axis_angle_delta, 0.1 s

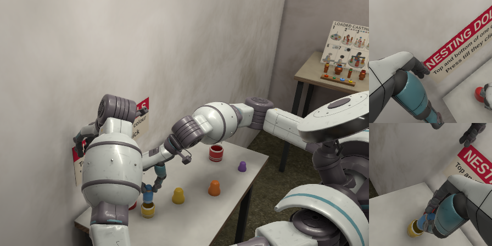R 663 213 129, 4 2 -100, 76 64 4, 18, tips 22 36 153, 30 72 155, 5 75 155. L 735 353 284, 0 0 -100, -100 0 0, 119, tips 22 14 152, 30 -130 154, 6 -130 154. Camera -74 974 1018, 53 -68 -51, -77 -64 5

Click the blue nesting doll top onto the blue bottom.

right position: 0.1 0.0 -0.9; rotation: -0.24 0.97 0.00 0.5; gripper: 0.3; thumb: 0.1 0.7 -0.1; index: 0.0 -0.4 -0.1; middle: 0.0 -0.2 -0.1
left position: 0.0 0.0 0.0
